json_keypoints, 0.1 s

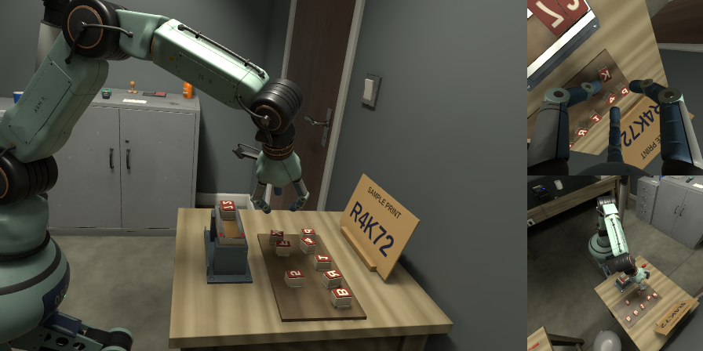R 535 -65 126, 20 40 -89, 84 40 37, 47, tips 0 -32 147, 27 16 147, -27 15 146. Base. Camera 385 -788 458, 14 93 -35, 99 -10 12
{"arm": {"points": [511.3, -113.3, 233.8, 506.6, -78.8, 114.2, 563.0, -51.7, 138.7], "thumb": [0.0, -31.7, 146.8], "index": [27.3, 16.1, 146.7], "middle": [-27.4, 15.4, 146.1]}, "base": [0.0, 0.0, 0.000]}

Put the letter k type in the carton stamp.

{"arm": {"points": [525.2, -115.5, 217.0, 508.5, -75.4, 100.2, 569.0, -52.8, 118.6], "thumb": [0.0, -31.3, 147.1], "index": [27.8, 15.5, 146.0], "middle": [-27.3, 15.3, 146.2]}}
